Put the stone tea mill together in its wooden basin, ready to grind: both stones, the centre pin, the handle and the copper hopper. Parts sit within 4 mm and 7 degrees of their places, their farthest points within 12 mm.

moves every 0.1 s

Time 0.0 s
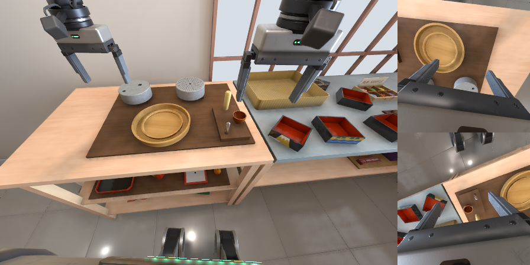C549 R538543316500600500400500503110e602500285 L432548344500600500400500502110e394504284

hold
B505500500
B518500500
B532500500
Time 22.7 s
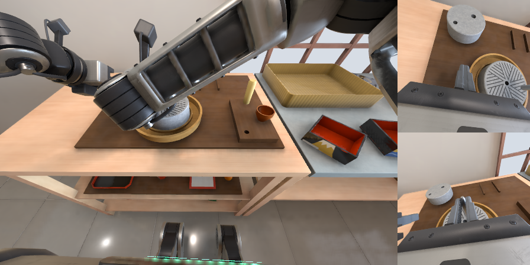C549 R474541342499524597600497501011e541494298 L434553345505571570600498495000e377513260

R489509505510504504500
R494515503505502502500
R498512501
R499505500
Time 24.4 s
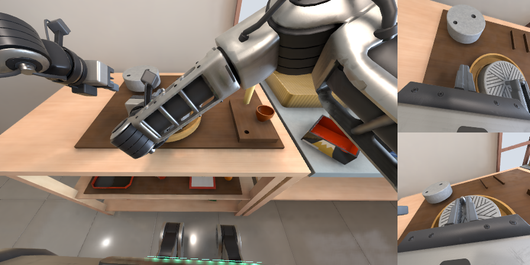C549 R472556344502518598600502498011e531506299 L434553345505571570600498495000e377513260

R499518500
R499518500
R499517500
R499515500
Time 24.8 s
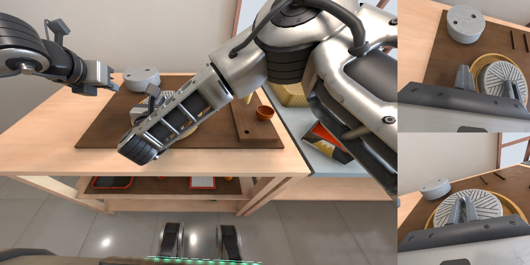C549 R472561344502517599600502498011e529510300 L434553345505571570600498495000e376513261

R499511500
hold
hold
hold
R499506500
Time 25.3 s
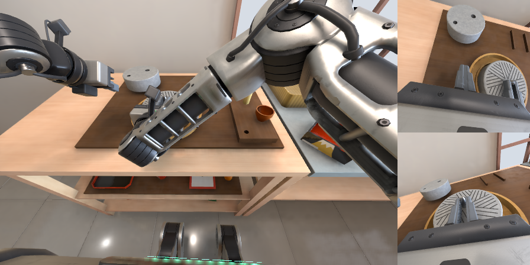C549 R472561344502516599600502497011e528510300 L434553345505571570600498495000e376513261

R499502500496499500519
R500501500
hold
hold
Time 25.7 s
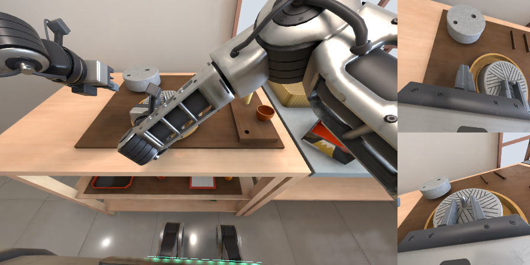C549 R472562343501519598600502498030e529509300 L434553345505571570600498495000e377513260

hold
hold
R500498499 L501500501500500500540
R501489495 L504501507501500500500
R504481493 L507501514502500500500
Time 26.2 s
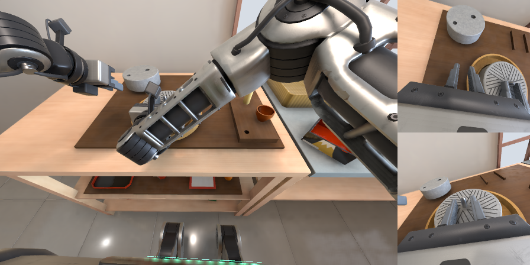C549 R472561343501519598600502498030e530508300 L435553346505571570600498495022e377512262

R515483508498500500500 L513502523503500500500
R527488527496499500500 L517502532504500500500
R534494539494499500500 L520502537504499500500
R535498541494499500500e539491504 L520502537504499499500e523490531
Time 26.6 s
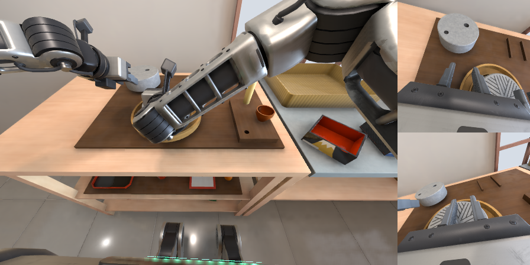C549 R480554349500523597600502499030e543503302 L440554357505568573600498495040e384509273

R534500541494499500500e536493502 L520502536504500499500e524492529
R534501541494499500500e534497501 L519502537505500500500e524496528
R534501541494499500500e532500501 L519502537505500500500e525501527
R534501541495499500500e529502500 L519503537505500500500e526502526
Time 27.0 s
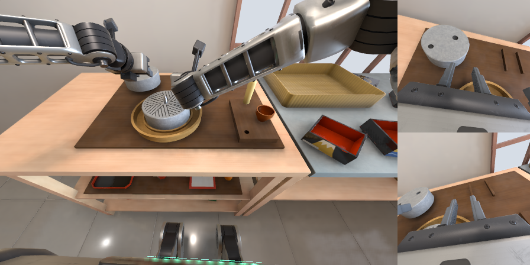C549 R496554369499533595600502500030e557501302 L450555375505563578600498495040e394507285

R534501540495499500500e525503499 L520502537505499499500e527503525
R534502540494499500500e522504499 L520502537504499499500e529504524
R534502540494499500500e518505500 L519502537504500500500e530507523
R534502541495499500510e513506500 L519502537505500500500e530508521
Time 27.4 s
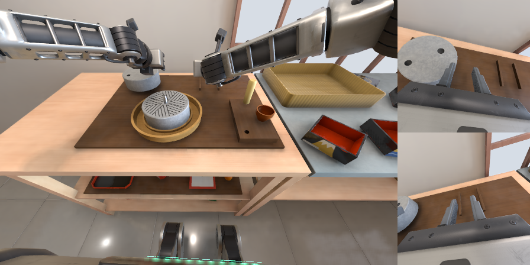C549 R510555387498540591600502502030e567502302 L458556391504558581600498496040e406508296

R534502541495499500500 L519502537505500500500e532509520
R533502540494499500500e508514503 L519502537505499500500
R533503540494499500500e505520505 L519501536505499499500
R533504539495499500500 L518502534504500499500
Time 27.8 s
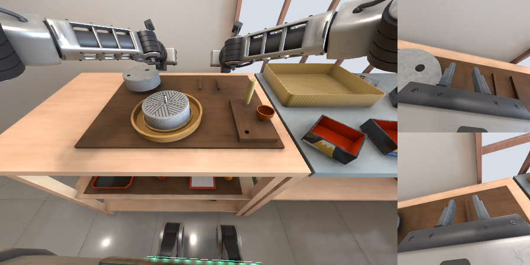C549 R523556402497547588600502503040e570508303 L465557405504553585600498497040e421513305

R526502531496499500500 L513501526503500500500
R517501521 L508500518
R508501511499500499500 L503499509502500500500
R503501504
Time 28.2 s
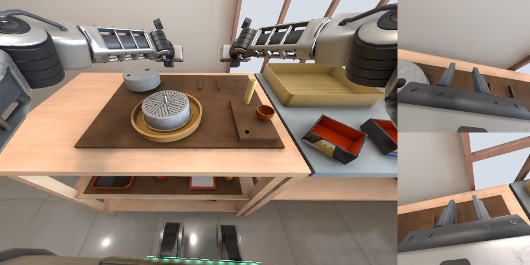C549 R533557415496552586600502503040e568513305 L471557415504550587600498496040e430517308

L499500500
hold
B500500501
B500500509
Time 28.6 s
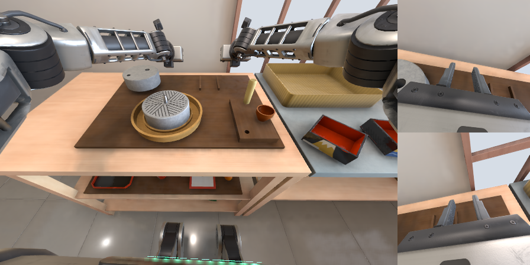C549 R533557415497552586600501503040e568514305 L470557415504549587600498496040e430517308

B500500524
R498500500 L498500500 B500500542
R497500500 L497500500 B500500556
R497500500 B500500564
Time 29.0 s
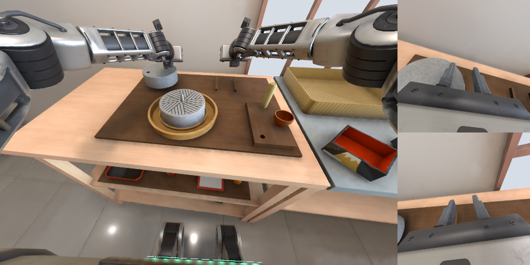C549 R532557415496552586600501503040e569514303 L470558415504549587600498497040e432517309

B500500568
B500500566
R500500500 B500500559
B500500547
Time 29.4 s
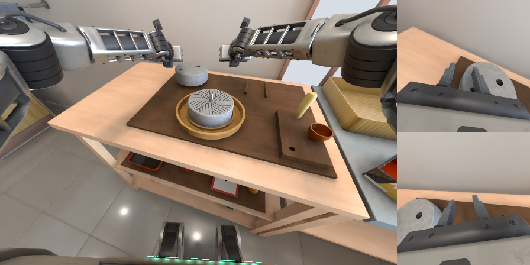C549 R532557415497552586600501503040e569514304 L470557415504549587600497496040e431517309

R501500500 B500500531
R502500500 L501500500 B500500514
R504500500 L503500500
hold
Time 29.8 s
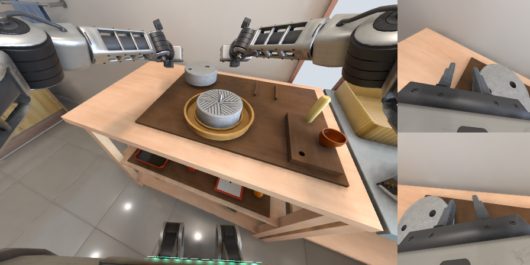C549 R533557415497552586600501503040e567514305 L471557415505549587600497496040e430517308

hold
hold
R498507502501501500500 L501507503
R496515504 L502514506500501500500
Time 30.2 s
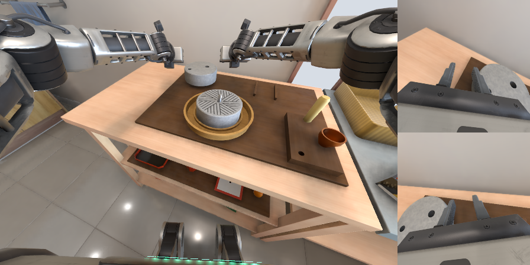C549 R533559415497551586600501502040e567514305 L471559416504549587600498496040e430518308

R493523506502501500500 L503522508500502500500
R492524507503502500500 L503523508
R492522505 L504521506501501500500
R493515503 L505515504
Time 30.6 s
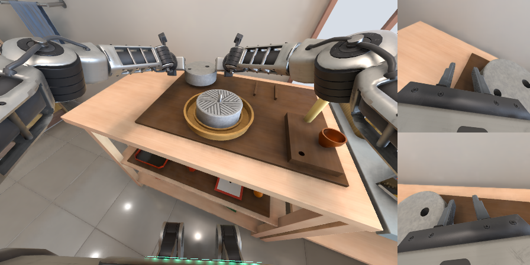C549 R530568418499549587600501500040e561522307 L472568419506549587600498494040e435524309

R491507501 L509507501
R485502499 L516502498
R476501497 L522500496
R466501495 L532500494
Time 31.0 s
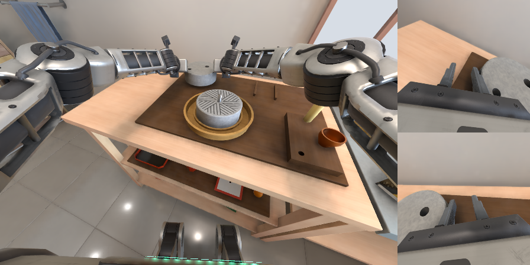C549 R528569418503548587600500496037e558524307 L474569419503549587600499497037e438526310

R464501494 L534500494
hold
L535501495
hold
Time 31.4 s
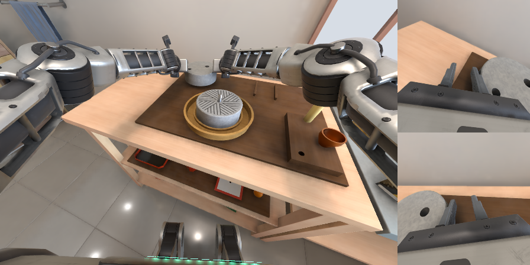C549 R528569418504548587600500496036e557524307 L474569419502549587600500497035e438526310

hold
R464493495 L533492494
R465483493 L533482493
R468468487 L534467487500503498500
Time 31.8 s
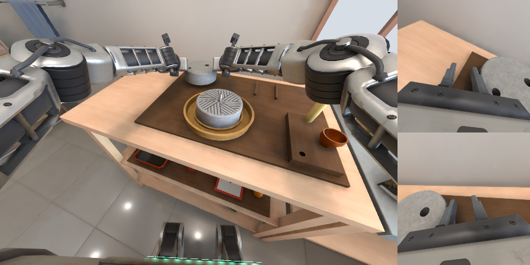C549 R528568417504549587600499496036e558523306 L474569418503550587600500497036e437525309

R471453479e509462495 L535451479e500468497
R474446469e517454490 L537445469e494462495
R476449462e522454486 L537448462e492463492
R480456455e526458482 L538454455e490466491
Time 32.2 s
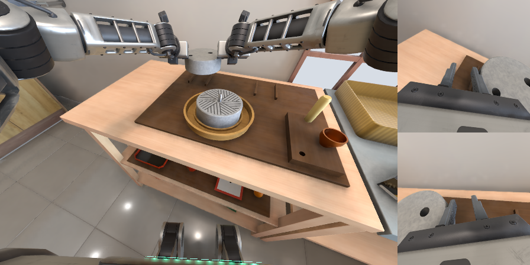C549 R531550406504550587600499496036e569507303 L477550407503550587600501496036e429512306

R482463449e528463479 L538461449e491470490
R485474444e529470478 L537472443e493475490
R486481442e528476477 L536481441e495480491
R488485441e527481477 L535485440e498483493
